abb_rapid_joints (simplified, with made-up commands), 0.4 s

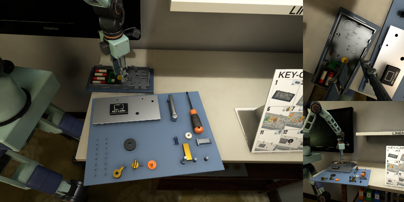R joints 4 32 57 125 -42 43 32, 308 270 83, 2 1 -100, 76 -65 1, 38. Torso joints 309. Base. Camera 506 -229 613, -7 59 -81, 99 16 3
MoveAbsJ [4.1,32.4,57.5,125.2,-41.9,43.3,32.3], v10, fine, tool0;
g_MoveTo 38.4;
Set_torso [308.5];
Set_base [0.0,0.0,0.0];

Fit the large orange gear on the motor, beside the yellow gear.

MoveAbsJ [23.4,32.1,59.9,126.9,-41.9,43.2,14.0], v300, fine, tool0;
Set_base [0.1,0.0,0.0];
